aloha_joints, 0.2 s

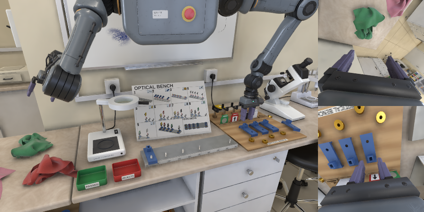R joints 31 90 -108 114 -15 -23 87, 108 -469 85, 0 0 -100, -15 99 0, 38. L joints -41 17 33 129 14 -88 0, 191 592 257, 0 57 -82, -48 72 50, 94. Torso joints 577. Base. Camera -766 142 562, 91 -13 -39, -14 -99 -2
[-0.718, 0.294, 0.581, 2.252, 0.241, -1.540, -0.001, 1.00, 0.549, 1.573, -1.883, 1.988, -0.255, -0.400, 1.519, 0.41, 0.577, 0.000, 0.000, 0.000]

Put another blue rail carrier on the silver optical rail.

[-0.719, 0.294, 0.580, 2.252, 0.241, -1.540, 0.000, 1.00, 0.550, 1.574, -1.882, 1.986, -0.256, -0.400, 1.518, 0.41, 0.577, 0.000, 0.000, 0.000]
